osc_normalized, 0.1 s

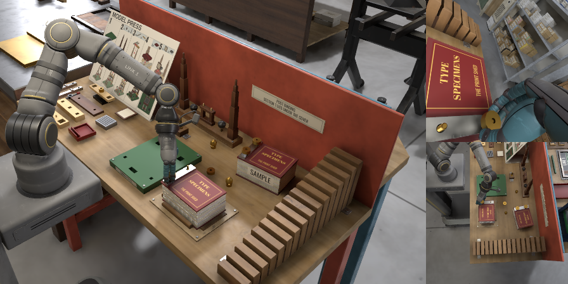R 314 -237 978, 0 0 -100, -70 -71 0, 21, tips 12 22 104, 18 55 105, 3 55 105. Base. Camera -235 -948 1765, 56 57 -60, 72 -69 3

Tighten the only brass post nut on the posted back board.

[0.000, 0.000, 0.000, 0.000, 0.000, -0.099, 0.90, 0.000, 0.018, -0.007, -0.001, -0.010, -0.001, 0.000, -0.006, -0.001, 0.000, 0.000, 0.000]
